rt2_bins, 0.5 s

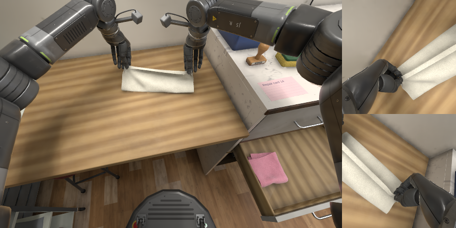R 615 -70 864, -40 -2 -91, 91 5 -40, 0, tips 15 40 125, 22 51 126, 4 49 125, -12 47 122, -28 49 110. L 633 183 867, -40 3 -91, -91 8 40, 0, tips 18 -51 120, 21 -59 127, 4 -46 122, -12 -48 122, -27 -50 109. Base. Head 0 48. Camera 147 1 1261, 55 0 -84, 0 -100 0

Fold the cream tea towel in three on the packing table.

0 145 128 109 127 140 128 255 128 128 128 128 128 128 128 128 128 128 128 128 128 128 128 145 128 107 128 139 128 255 128 128 128 128 128 128 128 128 128 128 128 128 128 128 128 128 128 128 128 128
